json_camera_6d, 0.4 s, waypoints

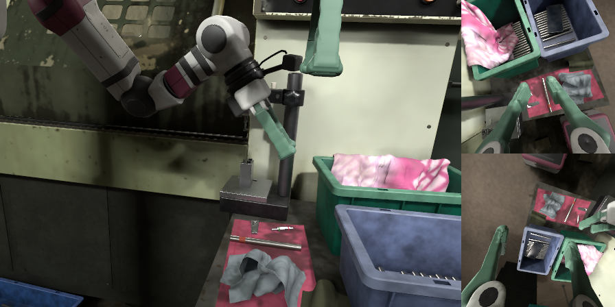R 95 -97 342, -5 96 27, 15 -26 95, 100. L 94 -13 546, 52 84 12, -19 26 -95, 30. Camera 328, 5 -96 -27
{"right": {"position": [0.095, -0.097, 0.342], "rotation": [-0.987, -0.089, 0.133, 0.152, -0.258, 0.954], "gripper": 0.100}, "left": {"position": [0.094, -0.013, 0.546], "rotation": [0.831, -0.472, -0.293, -0.189, 0.255, -0.948], "gripper": 0.030}}

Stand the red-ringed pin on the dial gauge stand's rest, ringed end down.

{"right": {"position": [0.090, -0.012, 0.365], "rotation": [-0.987, -0.089, 0.133, 0.152, -0.258, 0.954], "gripper": 0.100}, "left": {"position": [0.090, 0.071, 0.569], "rotation": [0.831, -0.473, -0.293, -0.189, 0.255, -0.948], "gripper": 0.030}}
